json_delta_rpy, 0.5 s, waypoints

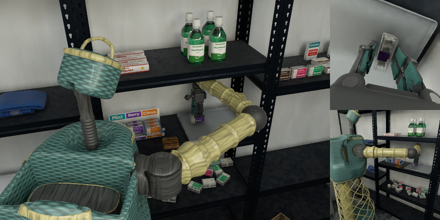R 873 -313 68, 0 0 -100, 94 35 0, 45. Base. Camera -702 -350 1046, 85 12 -52, 13 -99 -3

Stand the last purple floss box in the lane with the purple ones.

{"arm": {"position": {"x": 0.0, "y": 0.3, "z": 6.6}, "rotation": {"roll": 0.2, "pitch": -0.2, "yaw": 0.0}, "grip": 0.25}}
